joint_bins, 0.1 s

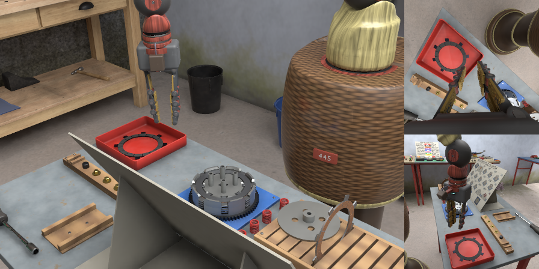R joints 47 13 36 101 2 32 -80, 366 -348 103, -1 3 -100, -53 85 3, 31. Torso joints 271. Camera 1154 331 620, -71 -51 -49, -57 82 -3

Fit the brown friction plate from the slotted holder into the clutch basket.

125 131 126 125 136 140 133 60 128
